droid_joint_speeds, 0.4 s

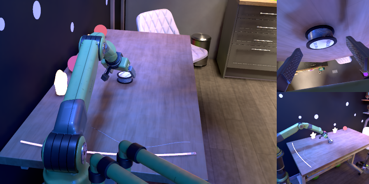R joints -47 64 55 -38 25 35, 517 497 928, 59 36 -72, -52 85 0, 101. Camera -190 -466 1512, 56 67 -50, 78 -62 4

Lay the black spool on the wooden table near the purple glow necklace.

[0.03, 0.28, -0.45, 0.19, 0.15, -0.31, 0.10]
